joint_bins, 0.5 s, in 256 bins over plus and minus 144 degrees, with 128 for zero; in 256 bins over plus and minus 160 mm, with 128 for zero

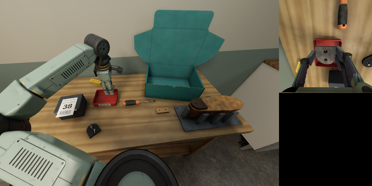R joints -74 101 72 112 80 98 50, 672 136 105, 13 4 -99, -99 0 -13, 59. Torso joints 618. Base. Head -4 46. Camera 236 -6 499, 69 -5 -72, -7 -100 0

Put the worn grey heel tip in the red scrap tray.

129 130 133 121 124 128 134 106 128 128 128 128 128 128
